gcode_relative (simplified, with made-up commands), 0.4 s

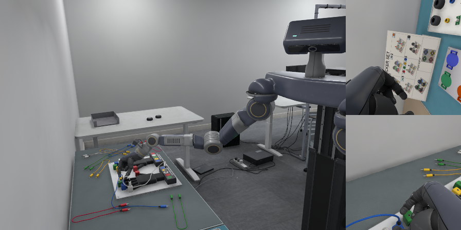R 657 -522 845, 41 35 -84, 64 -77 0, 12, tips 15 28 124, 15 66 125, 6 44 73, -10 41 65, -21 39 59. L 320 445 1077, 20 61 -77, -95 31 0, 12, tips 15 -28 124, 15 -66 126, 7 -43 74, -10 -40 66, -21 -39 60. Base. Camera 775 659 1451, -31 -92 -25, -94 33 -4

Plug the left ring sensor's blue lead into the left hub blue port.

T1 G91 G1 X-21.7 Y-10.1 Z34.2 A-1.4 B1.5 C1.8 S11.2
T1 M100 (ring) 0.1 -1.0 1.1
T2 G91 G1 X0.0 Y0.0 Z0.0 A0.0 B0.0 C0.0 S12.1
